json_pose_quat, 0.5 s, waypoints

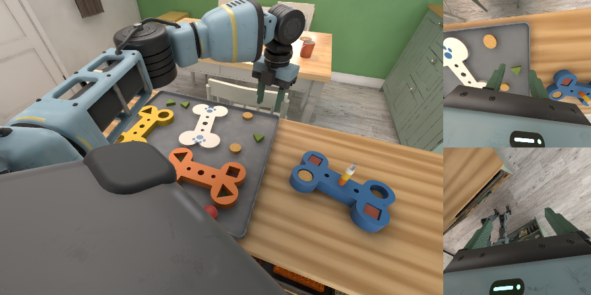R 383 -360 230, 1 0 -100, 0 -100 0, 110. L 622 332 119, 0 0 -100, 11 -99 0, 49. Base. Head 46 46. Camera 156 58 463, 49 50 -72, 72 -70 0
{"right": {"position": [0.383, -0.360, 0.230], "rotation": [0.001, -1.000, 0.000, -0.003], "gripper": 0.110}, "left": {"position": [0.622, 0.332, 0.119], "rotation": [0.002, 0.999, 0.053, 0.002], "gripper": 0.049}, "base": [0.000, 0.000, 0.000], "head": [0.798, 0.801]}

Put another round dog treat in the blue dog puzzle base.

{"left": {"position": [0.639, 0.415, 0.065], "rotation": [0.000, 0.999, 0.054, 0.005], "gripper": 0.052}}
